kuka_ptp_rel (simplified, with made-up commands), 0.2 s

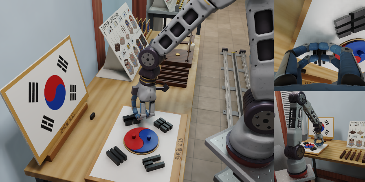R joints 47 11 131 11 31 -136, 620 -283 37, 16 -2 -99, 17 99 1, 0, tips 18 -8 130, 18 5 130, -18 10 131, -18 -10 130. Torso joints 248. Base. Camera 1004 362 666, -41 -72 -57, -87 49 0

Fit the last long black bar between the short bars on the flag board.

PTP_REL {A1 0.02, A2 0.39, A3 0.19, A4 0.19, A5 -0.56, A6 -0.24}
